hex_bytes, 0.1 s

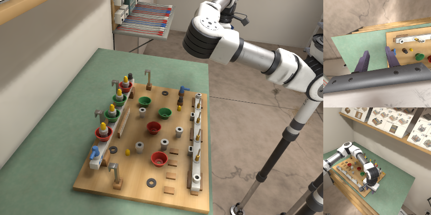R 272 426 928, 0 100 0, -4 0 -100, 44. Base. Camera 652, 6 64 77, 100 -9 0

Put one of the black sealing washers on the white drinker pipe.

70886088B7FF7F07D299D800800800
